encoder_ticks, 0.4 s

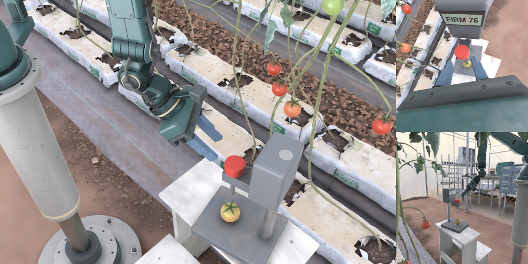R joints 12 50 135 0 -46 0, 438 -90 795, 64 -13 -75, -20 -98 0, 43. Camera 417 -598 1380, -1 68 -73, 100 1 -1
2182,2616,3581,2045,1529,2043,43

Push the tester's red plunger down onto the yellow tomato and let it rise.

2180,2610,3670,2046,1445,2045,78
